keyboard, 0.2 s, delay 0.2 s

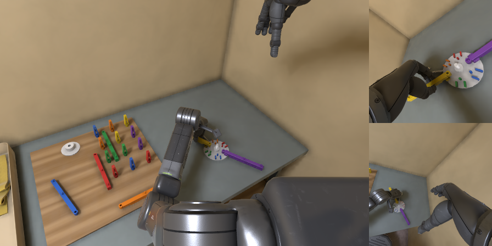R 205 236 537, 0 100 -1, -2 1 100, 96, tips 15 -12 123, 21 106 124, 4 106 125, -13 107 122, -28 104 102. L 80 710 654, -7 100 6, -48 2 -88, 10, tips 15 -33 124, 23 -58 126, 6 -58 125, -10 -43 56, -22 -42 51. Base. Camera 741, 3 69 72, 100 -4 0

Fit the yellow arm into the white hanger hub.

L> f1 x10
